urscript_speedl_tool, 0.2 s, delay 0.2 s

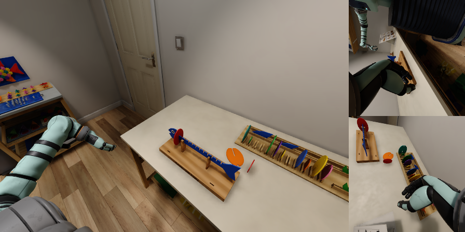R 568 347 108, -30 90 -31, 6 34 94, 16, tips 13 25 105, 18 54 106, 4 53 106. L -321 491 408, 30 84 45, -84 1 54, 10, tips 13 -28 104, 18 -51 105, 3 -51 105. Base. Head 30 33. Camera 1403, -3 62 78, 100 5 0

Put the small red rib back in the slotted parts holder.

speedl(in_tool([-0.015, -0.007, 0.004, 0.00, 0.00, 0.00]), a=5) # right
rq_move(204) # right
set_thumb([0.000, 0.000, 0.000]) # right
set_index([0.000, 0.000, 0.000]) # right
set_middle([0.000, 0.000, 0.000]) # right
speedl(in_tool([-0.004, -0.015, -0.008, -0.01, 0.00, 0.01]), a=5) # left
rq_move(221) # left
set_thumb([0.000, 0.000, 0.000]) # left
set_index([0.000, 0.000, 0.000]) # left
set_middle([0.000, 0.000, 0.000]) # left
set_base([0.008, 0.034, 0.05])
set_head([0.00, 0.00])
